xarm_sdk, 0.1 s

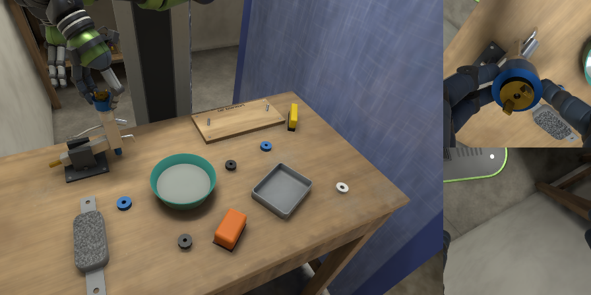R 155 -221 106, 18 0 -98, 98 0 18, 126, tips 0 -75 146, 12 74 147, -12 74 147. L 394 -44 185, 0 0 -100, 49 87 0, 34, tips 0 27 144, 12 -24 146, -12 -24 146. Camera 923 180 563, -71 6 -70, 3 100 6
right.set_servo_cartesian([155.4, -221.1, 106.2, 169.8, 0.1, 90.0])
right.set_gripper_position(850)
right.move_thumb(0.0, -74.9, 145.6)
right.move_index(11.5, 73.7, 146.7)
right.move_middle(-11.5, 73.7, 146.7)
left.set_servo_cartesian([394.2, -44.4, 185.3, -180.0, -0.2, 150.4])
left.set_gripper_position(230)
left.move_thumb(0.0, 27.2, 144.0)
left.move_index(11.5, -24.3, 146.2)
left.move_middle(-11.5, -23.9, 146.0)

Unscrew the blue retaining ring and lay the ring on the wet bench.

right.set_servo_cartesian([155.5, -221.2, 106.2, 169.8, 0.1, 90.0])
right.move_index(11.5, 73.6, 146.8)
right.move_middle(-11.5, 73.6, 146.7)
left.set_servo_cartesian([394.8, -45.1, 182.9, -180.0, -0.3, 150.3])
left.set_gripper_position(132)
left.move_thumb(0.0, 11.2, 139.0)
left.move_index(11.5, -10.3, 142.2)
left.move_middle(-11.5, -10.9, 142.0)
